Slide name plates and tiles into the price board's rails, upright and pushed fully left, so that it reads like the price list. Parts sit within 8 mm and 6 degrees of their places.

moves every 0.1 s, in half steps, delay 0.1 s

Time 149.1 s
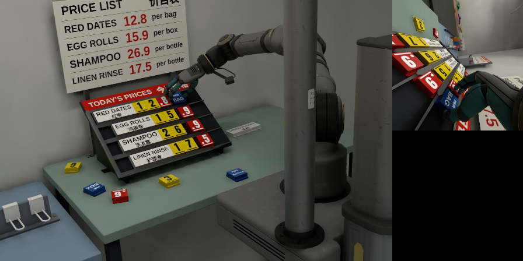C520 R474600612449580532426479436048t512507604i518567605m503568606e558556552

R487500493m500501500
hold
Rt501501500i500501500
hold
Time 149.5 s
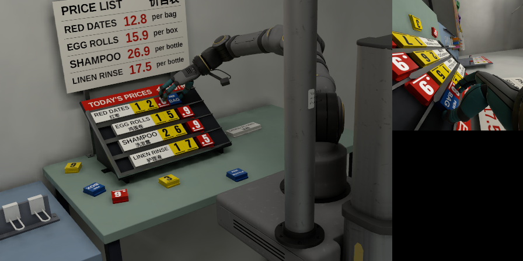C520 R471600611449580532426479436051t512506604i518570605m503570605e558555551

hold
hold
R503482486t500498500i500502500m500502500
R499468469499498498500
R479468433495498488500m500502500
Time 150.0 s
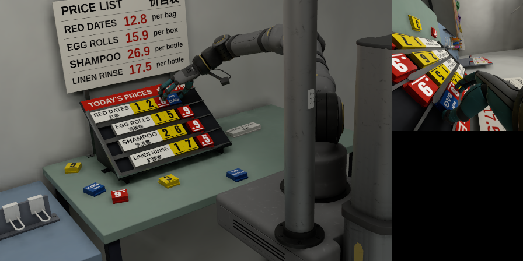C520 R471599610449580532426479436053t513505604i518571605m503571605e558554551

R449480403490496481500
R424500381488494474500t500501500
R410516371486494472500
R402530368487492470500
